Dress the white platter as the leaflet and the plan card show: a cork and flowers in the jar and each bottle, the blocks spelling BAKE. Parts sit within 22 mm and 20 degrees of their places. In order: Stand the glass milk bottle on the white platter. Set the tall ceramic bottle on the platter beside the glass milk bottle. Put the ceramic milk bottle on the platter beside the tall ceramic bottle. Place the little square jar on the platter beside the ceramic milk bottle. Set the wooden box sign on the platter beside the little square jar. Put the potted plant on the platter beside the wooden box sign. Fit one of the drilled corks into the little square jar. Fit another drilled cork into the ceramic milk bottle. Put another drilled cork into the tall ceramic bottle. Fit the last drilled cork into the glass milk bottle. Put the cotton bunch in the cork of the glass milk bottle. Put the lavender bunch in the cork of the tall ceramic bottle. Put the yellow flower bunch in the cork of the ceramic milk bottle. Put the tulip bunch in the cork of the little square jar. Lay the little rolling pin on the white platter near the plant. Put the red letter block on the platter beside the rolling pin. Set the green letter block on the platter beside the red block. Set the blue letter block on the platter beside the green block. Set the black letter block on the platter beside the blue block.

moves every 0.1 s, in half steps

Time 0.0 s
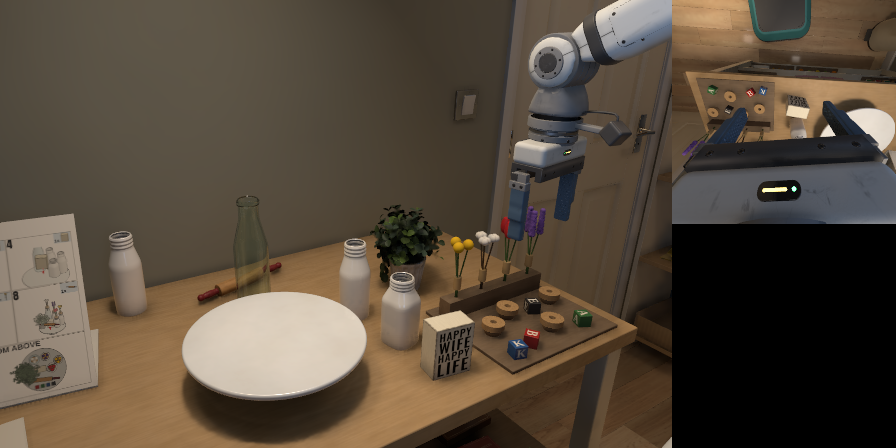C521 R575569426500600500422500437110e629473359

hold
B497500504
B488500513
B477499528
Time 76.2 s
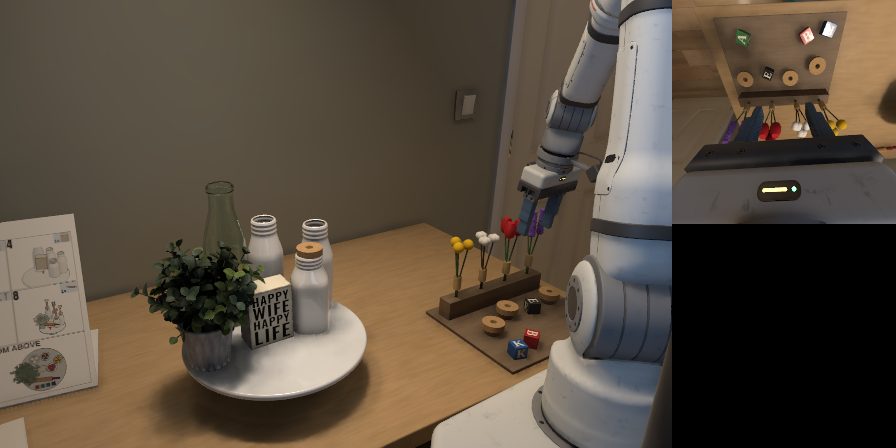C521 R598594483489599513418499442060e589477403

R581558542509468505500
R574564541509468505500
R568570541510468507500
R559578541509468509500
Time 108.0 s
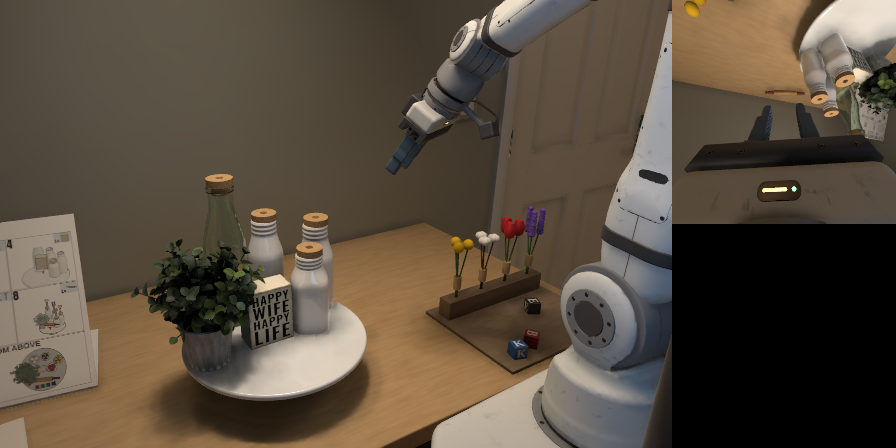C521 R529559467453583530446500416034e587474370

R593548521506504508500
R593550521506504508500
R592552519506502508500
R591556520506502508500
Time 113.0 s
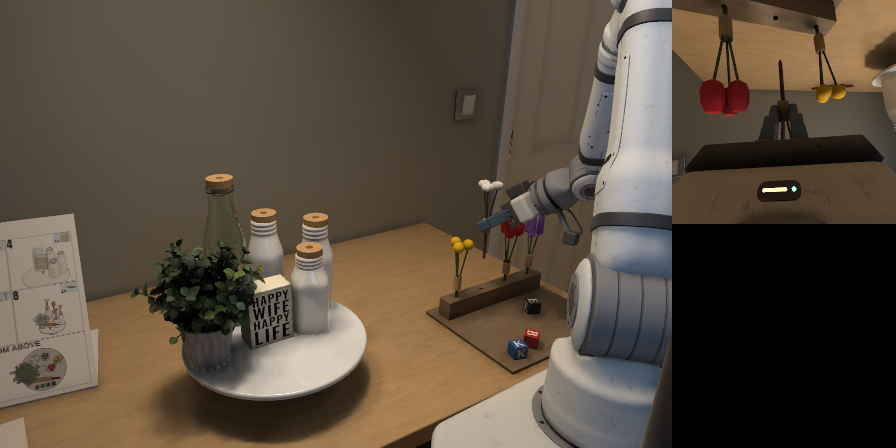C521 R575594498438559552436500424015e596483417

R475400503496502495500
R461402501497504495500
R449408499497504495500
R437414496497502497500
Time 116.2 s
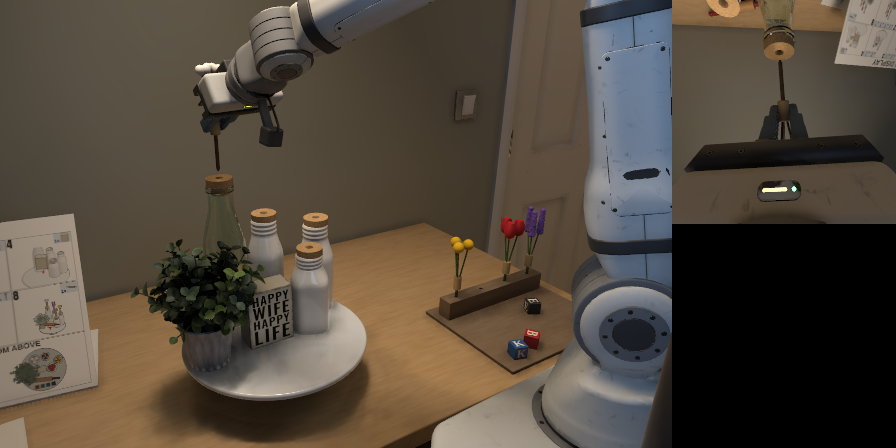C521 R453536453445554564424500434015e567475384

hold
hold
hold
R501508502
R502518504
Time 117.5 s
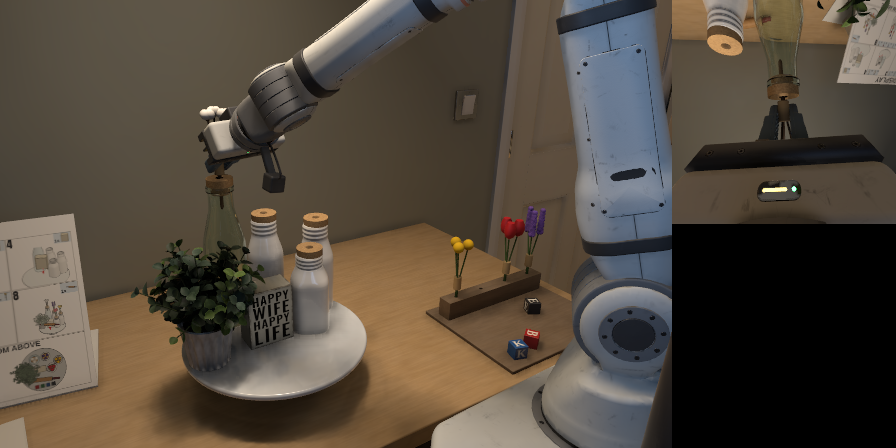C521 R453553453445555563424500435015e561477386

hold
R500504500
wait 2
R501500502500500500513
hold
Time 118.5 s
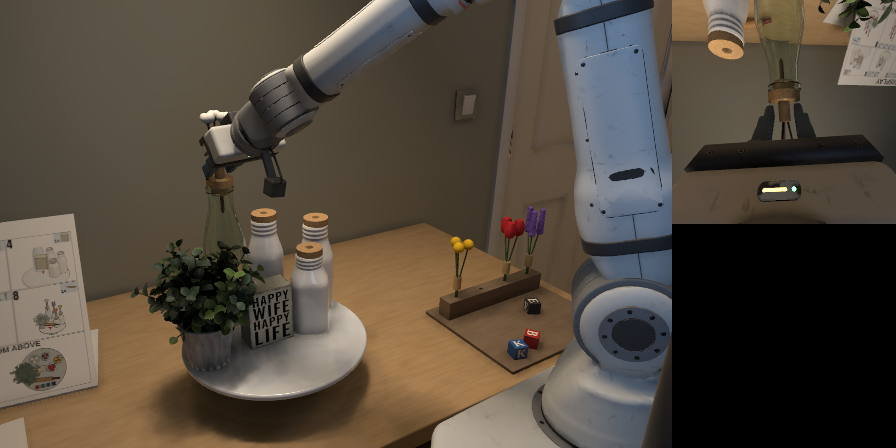C521 R453554453445554564424500435028e560477387

R507492490
R520480476
R534470464497500499506
R545466459493502494500
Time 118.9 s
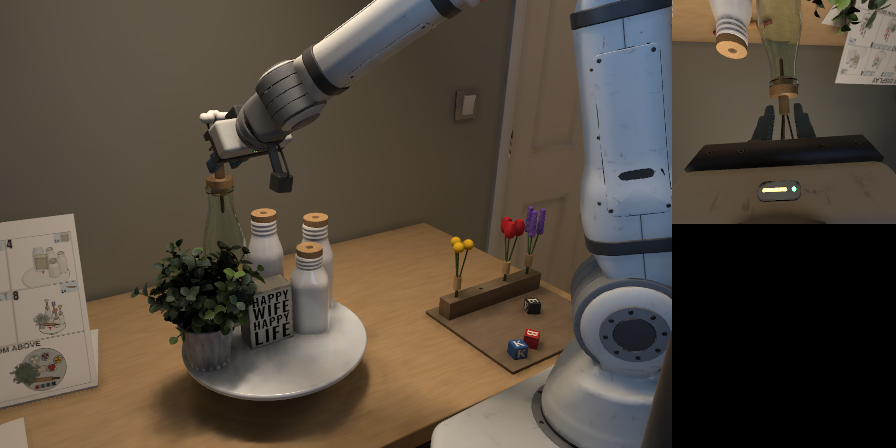C521 R457550449445555563424500435028e566475384

R558468464490502492500
R580470472488502488500
R598480492485502487500
R606496515485502487500
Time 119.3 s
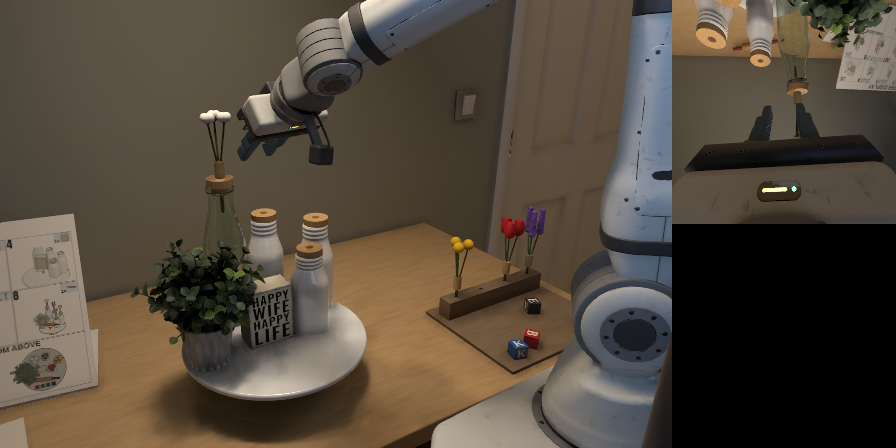C521 R473544443451564559423500436034e582473378

R602510534485502487500
R599518547486502489500
R596524555489504490500
R593526558489504490500
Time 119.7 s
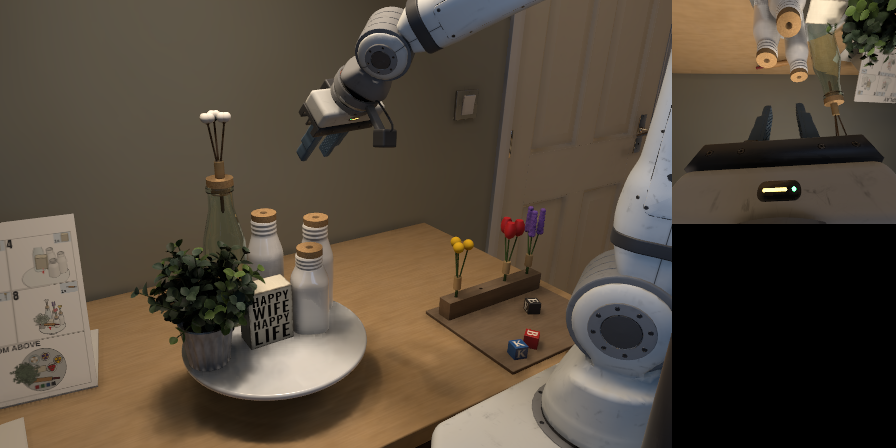C521 R494548452457573553423500436034e592474372

R593528558491504491500
R593530558492504493500
R594530556492504493500
R595532553492502493500
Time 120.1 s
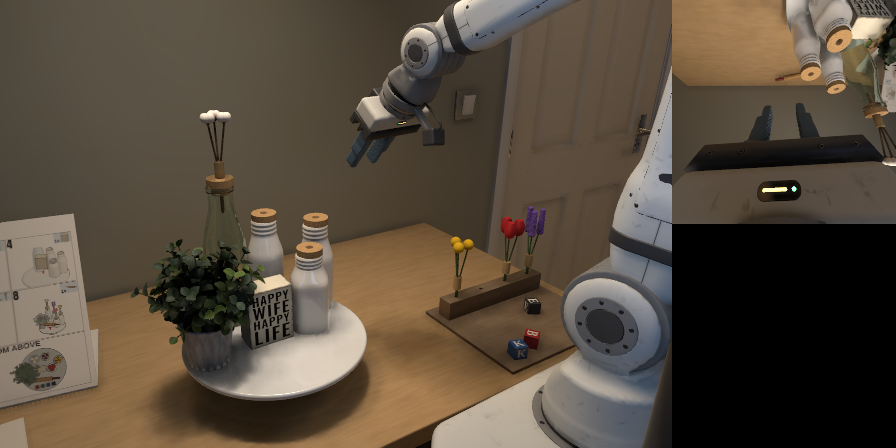C521 R514554464462579548422500438034e591474369

R598532550495502494500
R601534546497504495500
R603536541498504496500
R601536537498504496500
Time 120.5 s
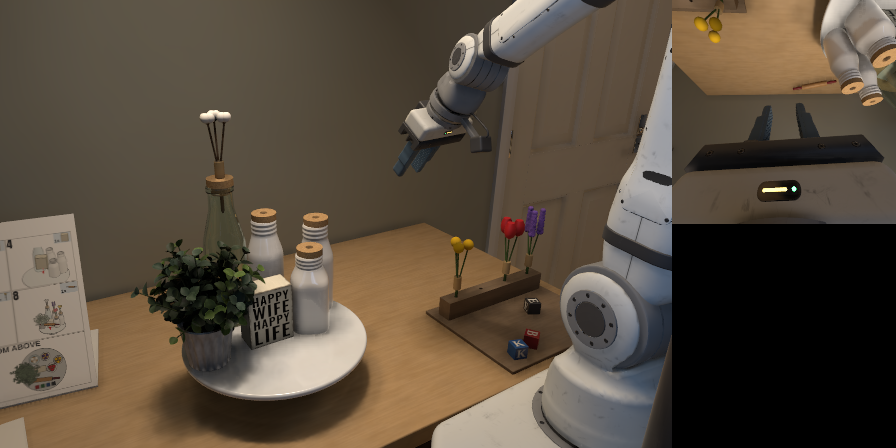C521 R535561473464581546421500439034e587474369

R601538533499504498500
R603540527499504498500
R604540525502504499500
R602542521503504501500
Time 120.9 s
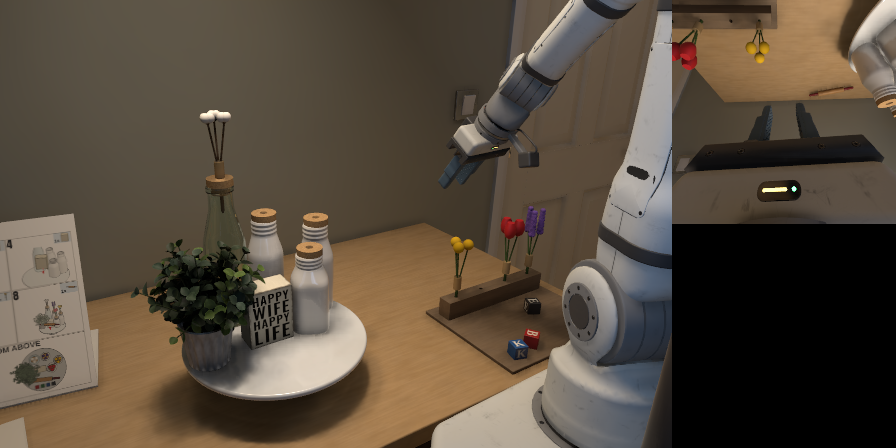C521 R556569480465581547419500441034e585474373

R600546520503504501500
R599548518503504501500
R599548518505504502500
R599550518508504503500
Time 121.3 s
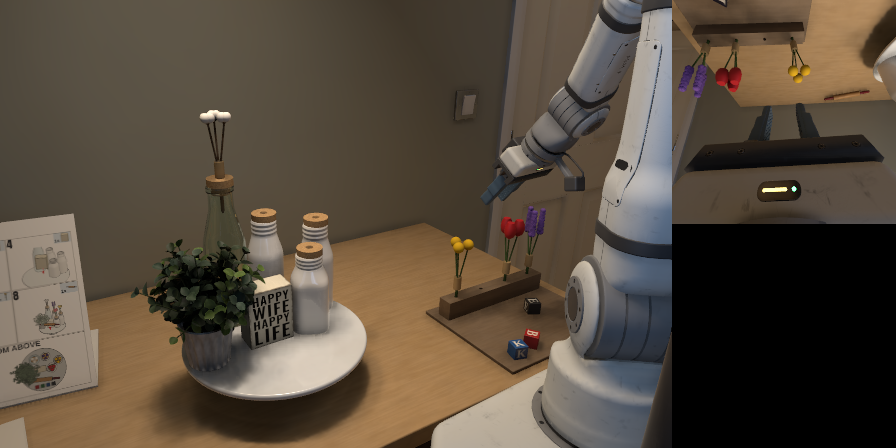C521 R577578484464579551418500443034e585474383

R596554517509504505500
R592558519509504505500
R590560522510504507500
R585562527510504507500
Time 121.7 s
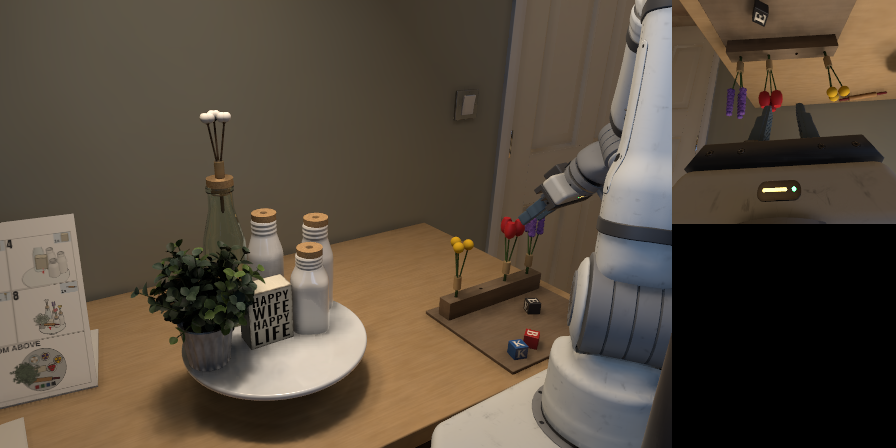C521 R597590488462573557417500445034e595477400

R579566532512504508500
R570570536515504509500
R553574548515504509500
R531576558518504509500
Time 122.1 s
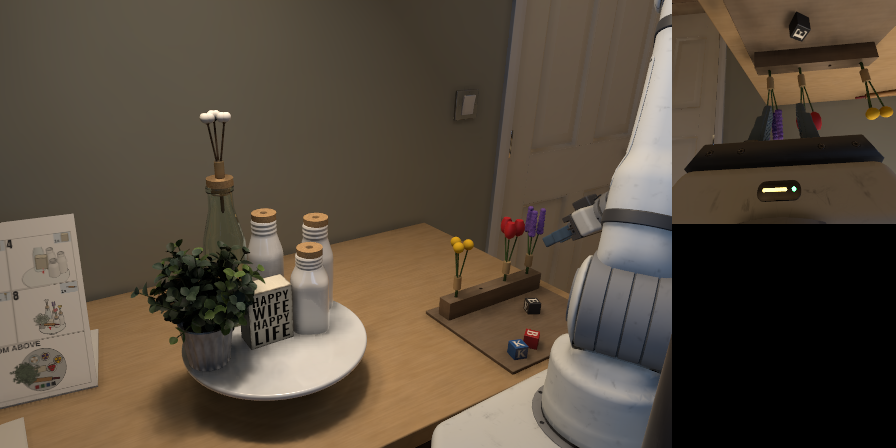C521 R612605496459565565415500447034e611487419

R510568559515504509500
R495550551511504506500
R489528534508502503500
R493512514
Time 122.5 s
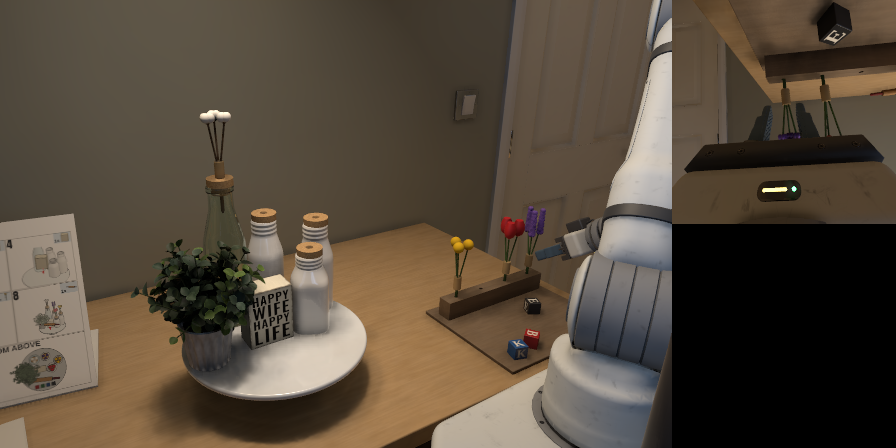C521 R613616507458557571414500449034e619498433

hold
hold
hold
hold
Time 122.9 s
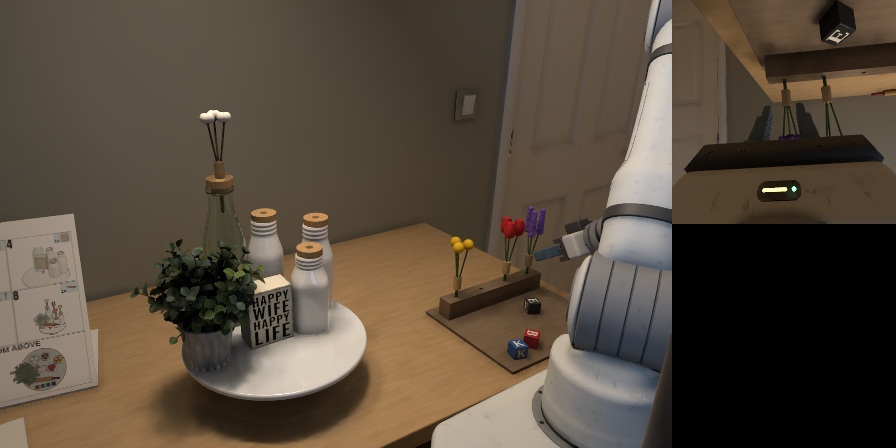C521 R613617507458556571414500449034e619499434

R489510514501500502500
R477520526
R474526534
R478524532
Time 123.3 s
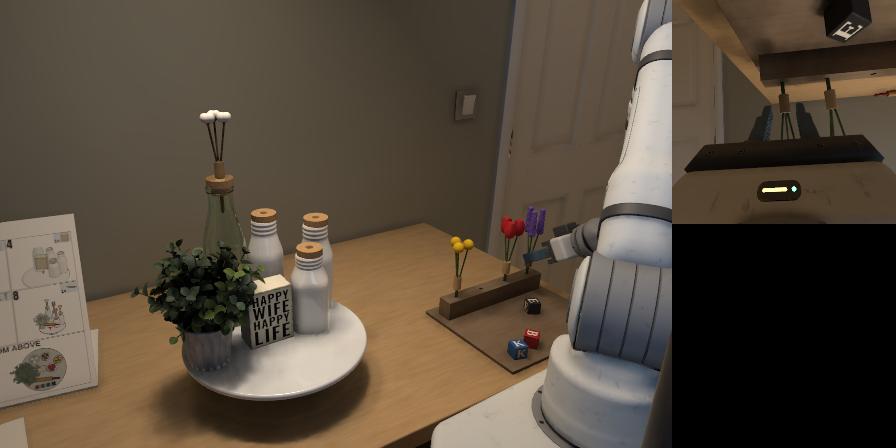C521 R608621513457556571414500449034e618502439

R483520525
R489514518
R493508510
hold
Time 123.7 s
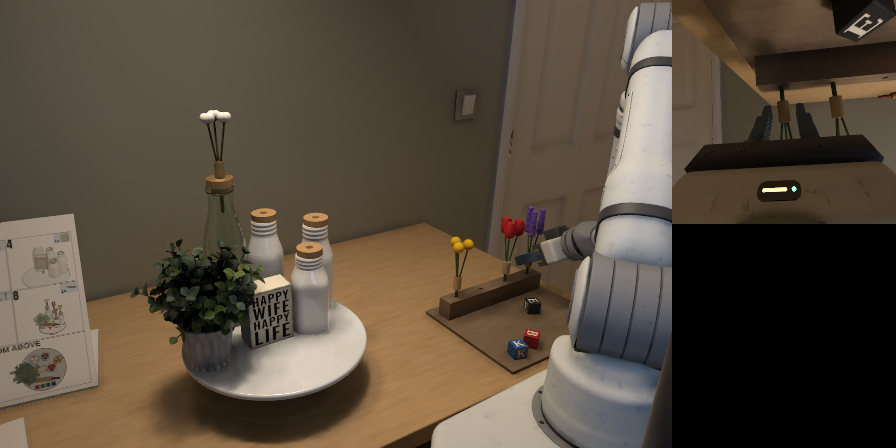C521 R606624516458556571414500449034e617505443

hold
hold
R500500500500500500475
hold
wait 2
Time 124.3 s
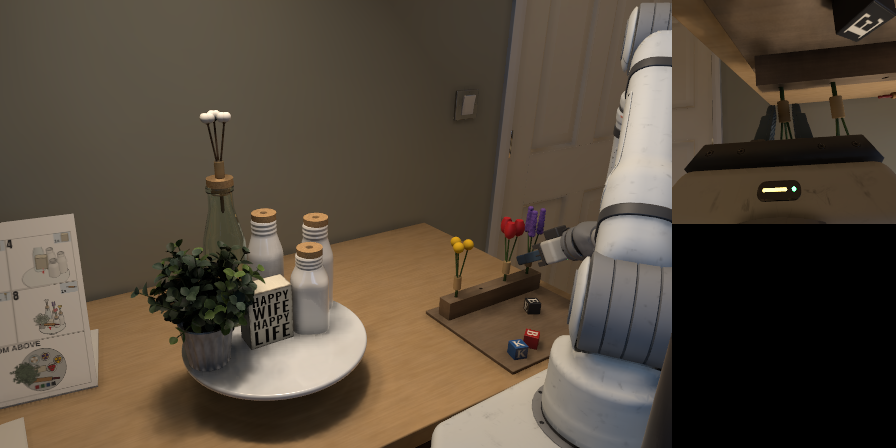C521 R606624516458556571414500449018e616505443

hold
hold
hold
hold
R500488500
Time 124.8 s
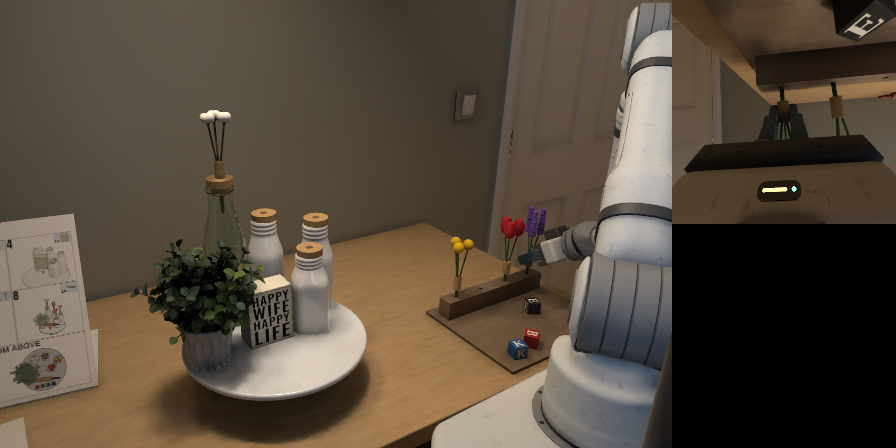C521 R606623516458556571414500449015e616505443

R500468500
R501452497
R501446497
R500444500
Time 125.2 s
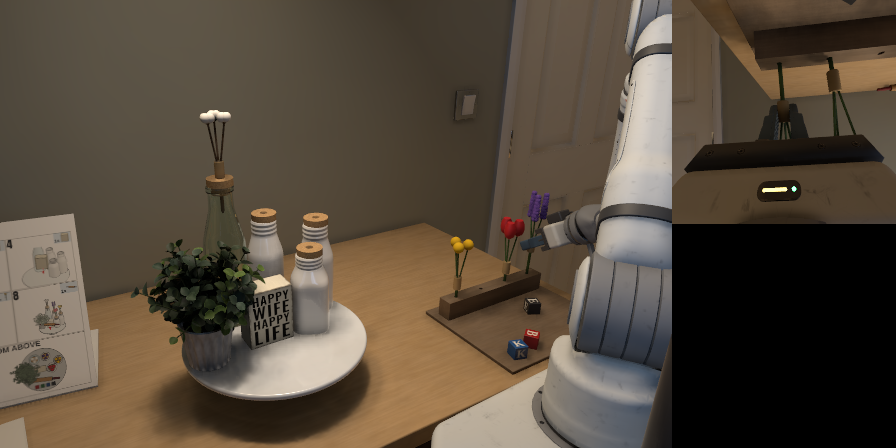C521 R606613516458556571414500449015e614499437

R499442503499500498500
R498430501497498497500
R496410502495500498500
R493396503494500496500
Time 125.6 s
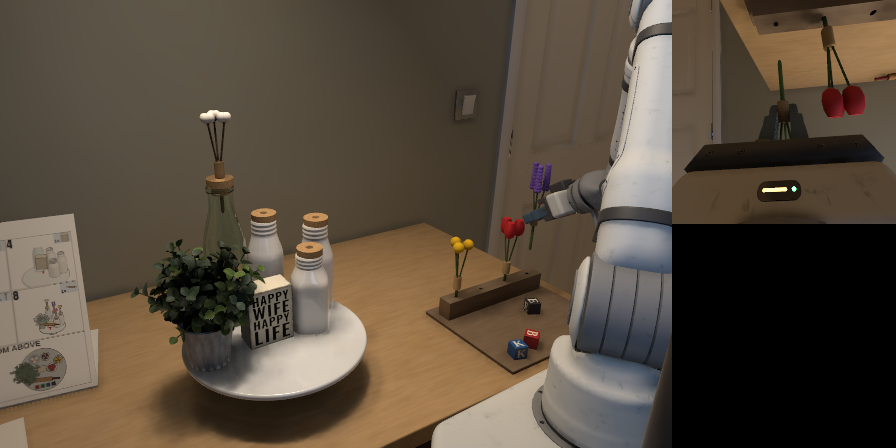C521 R606596517458558570414500449015e608490427

R486392504494500496500
R478394506494500496500
R468396506494500496500
R452402505
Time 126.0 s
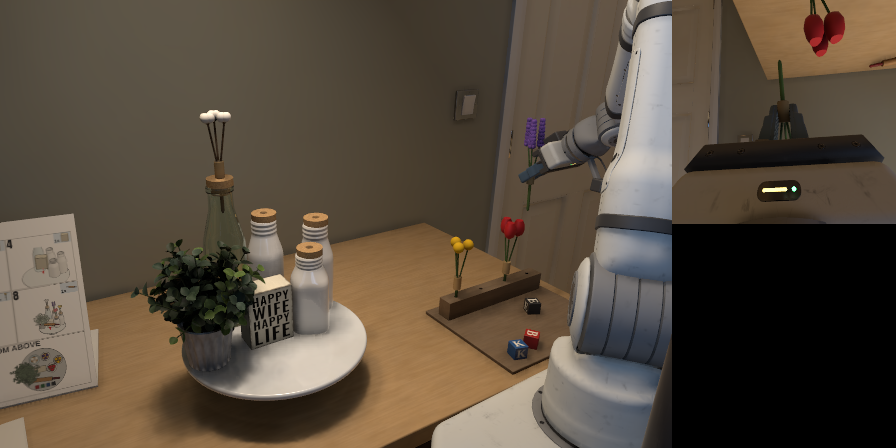C521 R600574517460563567414500449015e598481412

R436412505497500497500
R425422499497500497500
R416428495497500497500
R409436489
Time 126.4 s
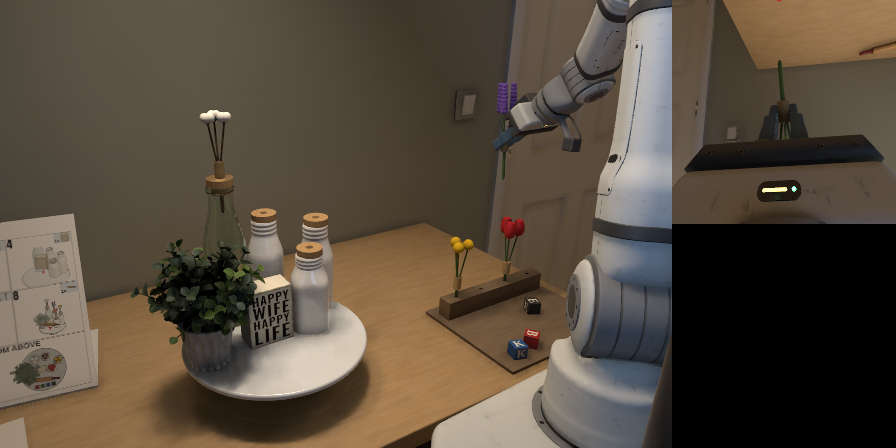C521 R583557517462565566414501449015e590476400

R407442484497498499500
R405446480
R405448476498500501500
R405450471498500501500
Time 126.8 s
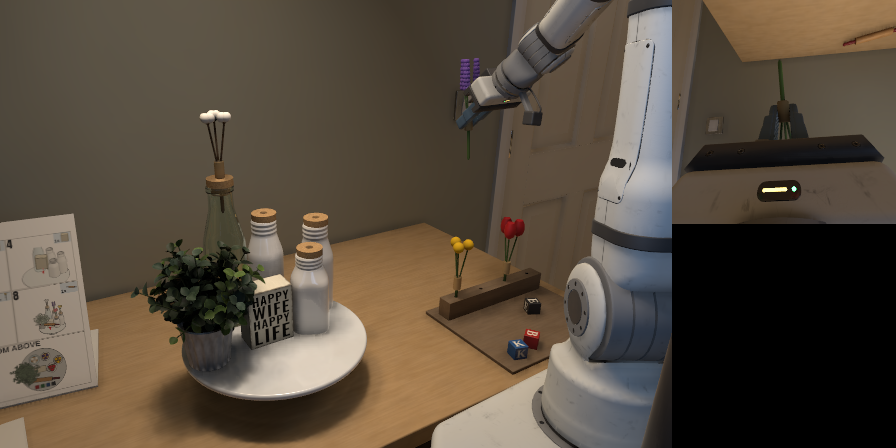C521 R562546512462566564414500449015e585474389

R403452467
R404454465
R404456463
R404460459
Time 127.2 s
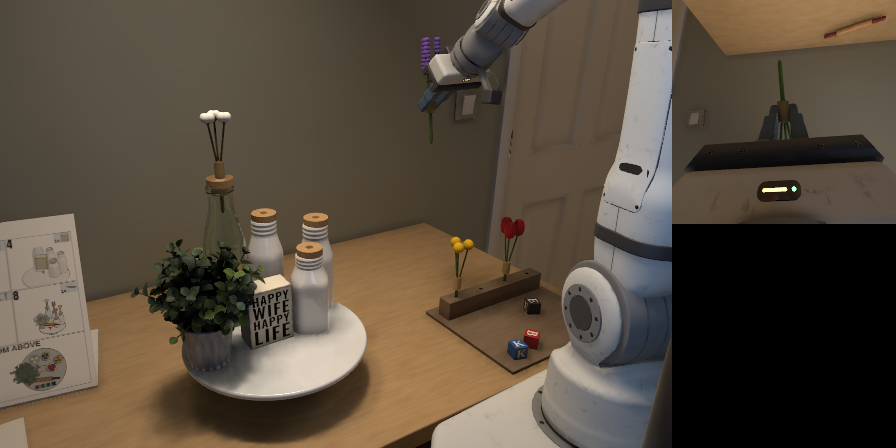C521 R542537504462567564414500449015e584474380

R403462457
R405464456501500502500
R404468454
R405474451501500502500
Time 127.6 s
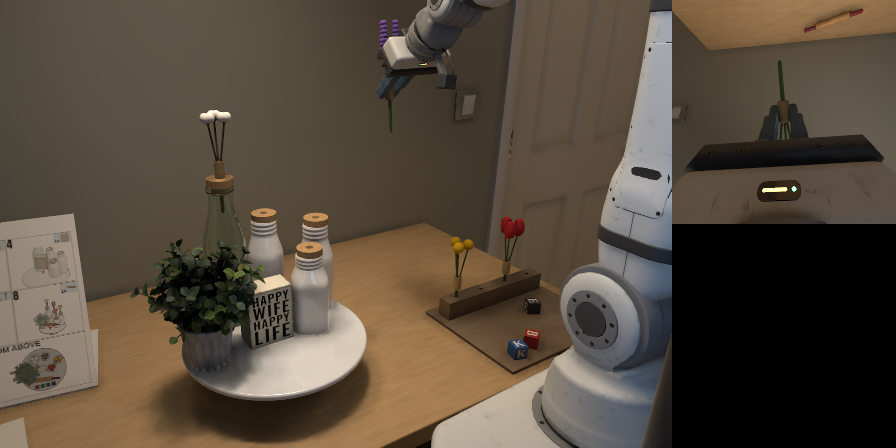C521 R521529495462566565414500449015e585473376

R405480451503498503500
R404486450
R405492447503500503500
R404502445503500503500
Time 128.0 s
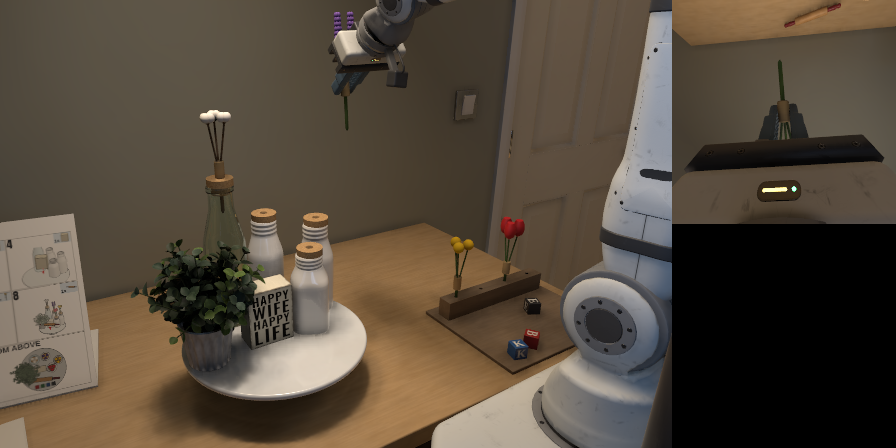C521 R501527484461564567414501449015e585473376

R406512444504500505500
R409522445504500505500
R413534445504498505500
R420548451504498505500
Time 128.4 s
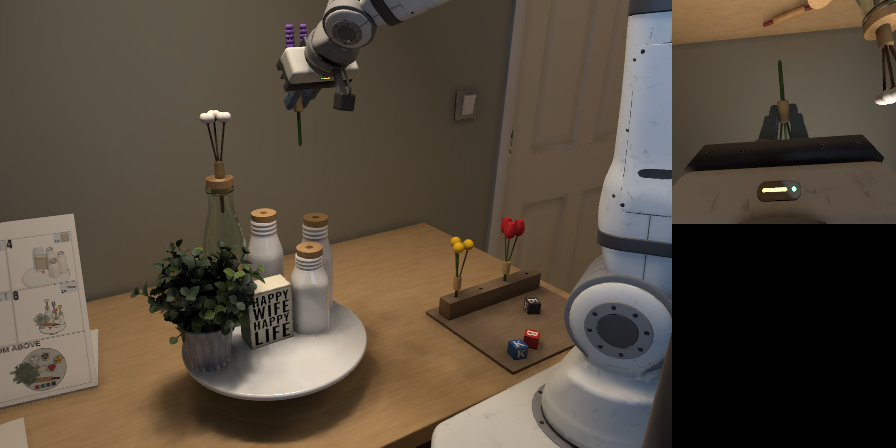C521 R481532472459560569414500449015e580474380

R430560458504500505500
R441568463504500505500
R455576470506500504500
R471572480506498504500
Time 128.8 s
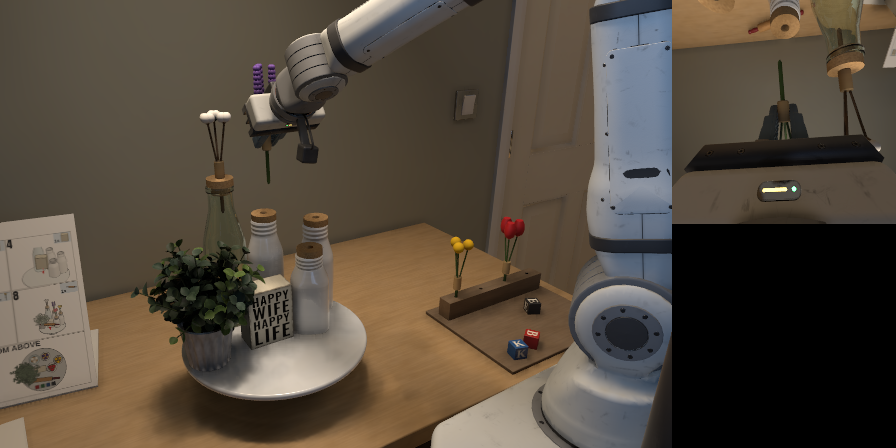C521 R470548465458556571414501449015e570475384

R484564490
R493544494501500502500
R498520496
hold
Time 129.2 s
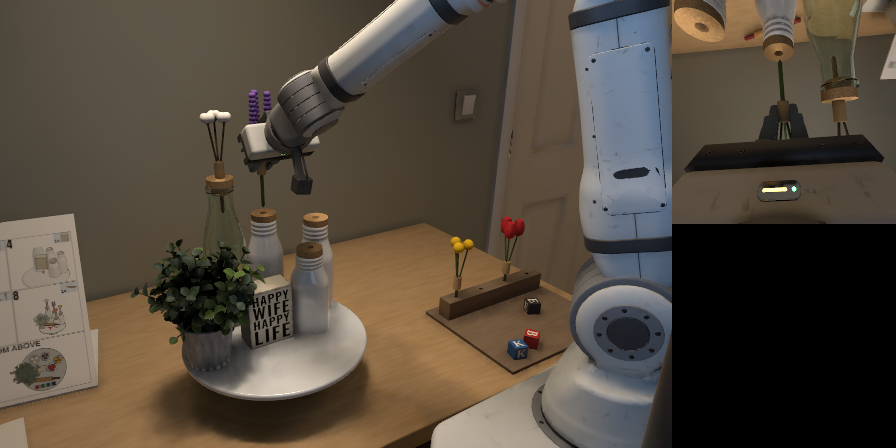C521 R468555464457555572414500449015e565476387

hold
R501498502
hold
hold
hold
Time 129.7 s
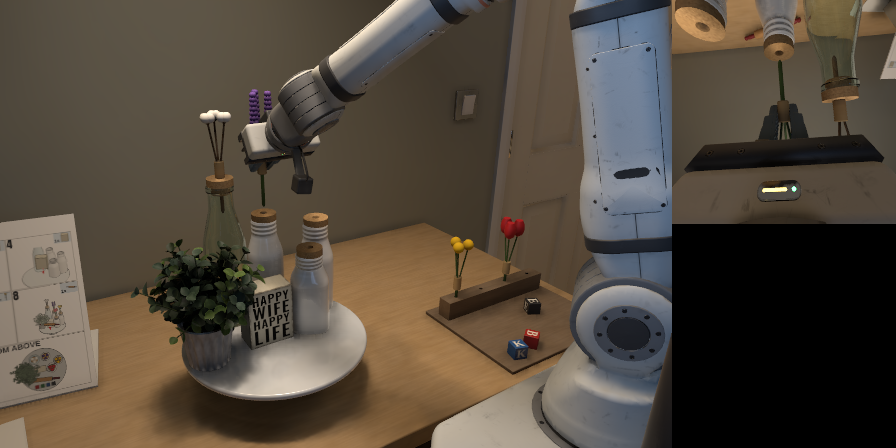C521 R468555464457555572414500449015e565476387

R501508502
R501516502498500501500
R501522502
R501526502
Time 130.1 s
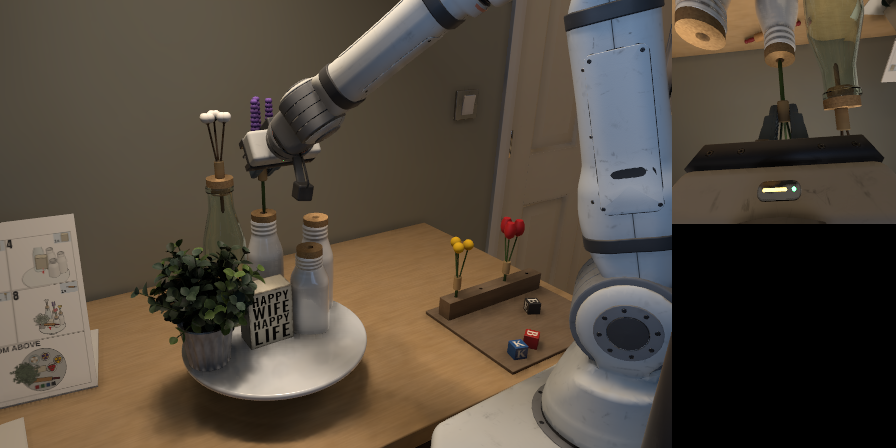C521 R468559464457555571414499449015e564476387

R500536500
R500546500
R500548500
R502546499
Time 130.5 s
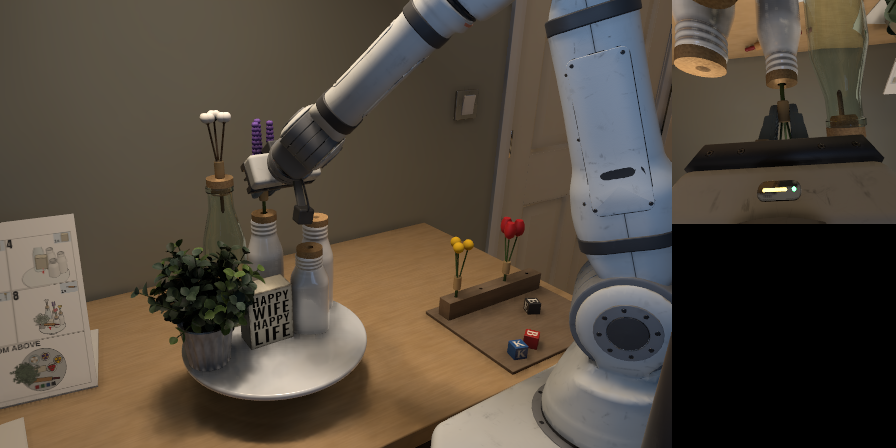C521 R468568464457555571414499449015e559478390

R502538499
R499526498
R500514500
hold
